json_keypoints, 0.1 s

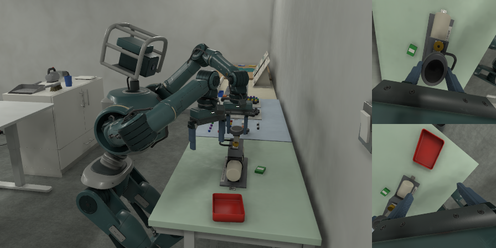R 371 -228 212, 1 0 -100, -67 -74 -1, 110. L 448 11 178, 0 0 -100, -100 -4 0, 54. Base. Camera 537 -1246 598, -22 93 -30, 97 23 0
{"right": {"points": [369.6, -228.8, 332.0, 414.2, -180.0, 212.6, 327.3, -276.6, 211.4]}, "left": {"points": [448.4, 11.0, 298.0, 411.5, 9.9, 177.9, 485.4, 12.6, 178.0]}, "base": [0.0, 0.0, 0.000]}

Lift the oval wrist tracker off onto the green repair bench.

{"right": {"points": [369.7, -229.0, 331.8, 414.2, -180.1, 212.4, 327.3, -276.8, 211.2]}, "left": {"points": [449.1, 10.8, 322.5, 417.3, 9.7, 202.4, 481.4, 12.1, 202.5]}, "base": [-0.1, 0.1, 0.000]}
